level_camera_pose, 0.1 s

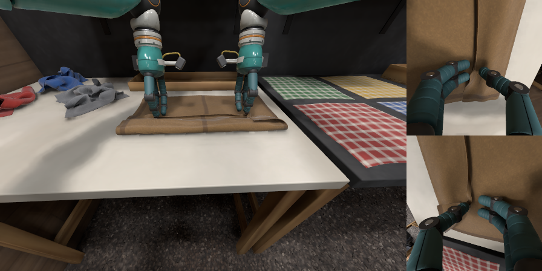R 119 186 349, 1 94 -33, -3 33 94, 14, tips 0 -17 145, 12 15 146, -12 13 145. L -125 187 327, 1 94 -33, 4 -33 -94, 14, tips 0 16 145, 12 -15 147, -12 -15 146. Base. Head -3 40. Camera 212, 0 64 77, 100 0 0
R530546337501594467497533594014t500500500i500500500m500500500 L469547332501594467504467406014t500500500i500500500m500500500 B500500500 E500500

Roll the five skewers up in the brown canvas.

R530546337501594467497534594026t500495501i500506500m500509501 L469547332501594467504467406027t500505501i500493500m500494500 E501499
